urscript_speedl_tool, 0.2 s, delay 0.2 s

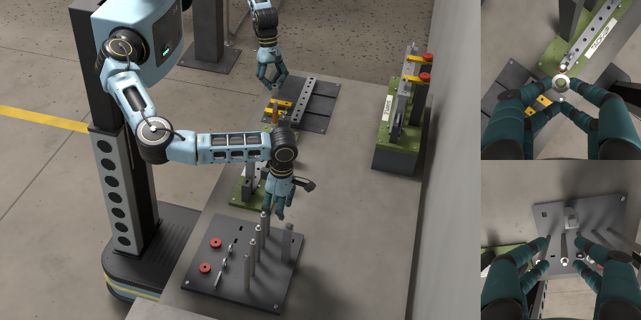R 104 1135 1041, 0 100 1, -42 1 -91, 34, tips 18 -25 131, 19 25 131, -19 25 131, -19 -25 131. L 110 1135 1600, 12 94 -33, -95 1 -32, 15, tips 18 16 129, 19 -16 130, -19 -5 126, -19 5 126. Base. Camera 1319, 0 68 73, 100 0 0

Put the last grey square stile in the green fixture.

speedl(in_tool([0.006, 0.008, 0.010, 0.00, 0.00, 0.00]), a=5) # right
rq_move(177) # right
set_thumb([0.000, 0.000, 0.000]) # right
set_index([0.000, 0.000, 0.000]) # right
set_middle([0.000, 0.000, 0.000]) # right
set_ring([0.000, 0.000, 0.000]) # right
speedl(in_tool([0.000, 0.000, 0.000, 0.00, 0.00, 0.00]), a=5) # left
rq_move(255) # left
set_thumb([0.000, 0.000, 0.000]) # left
set_index([0.000, 0.000, 0.000]) # left
set_middle([0.000, 0.000, 0.000]) # left
set_ring([0.000, 0.000, 0.000]) # left
set_base([0.000, 0.000, 0.00])
